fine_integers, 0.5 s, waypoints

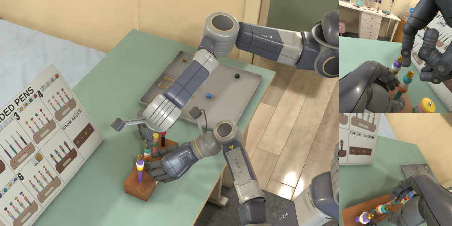R 556 -31 175, 0 0 -100, 37 -93 -1, 20, tips 14 29 124, 24 65 125, 6 64 125, -10 40 65, -21 38 58. L 545 -28 95, 74 -36 -57, -43 -90 0, 24, tips 15 -27 124, 21 -66 125, 4 -66 125, -12 -67 122, -28 -69 109. Base. Camera 393 808 1111, 9 -71 -70, -99 -12 0
55588,-3100,17473,-30789,-5989,11,2033,1415,2893,12372,2351,6465,12522,582,6387,12481,-978,3966,6459,-2083,3806,5776,54532,-2777,9517,25517,-5769,13249,2400,1463,-2711,12426,2055,-6612,12487,384,-6610,12536,-1238,-6662,12166,-2769,-6928,10869,0,0,0

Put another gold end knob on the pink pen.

53786,-14373,19094,-30215,-8465,-23,2031,1392,2907,12371,2349,6472,12521,580,6395,12479,-982,3993,6637,-2103,3875,5955,52394,-7291,9754,25520,-5764,13257,2413,1467,-2702,12428,2052,-6620,12486,383,-6585,12489,-1236,-6681,12159,-2781,-6919,10869,-15,-15,0
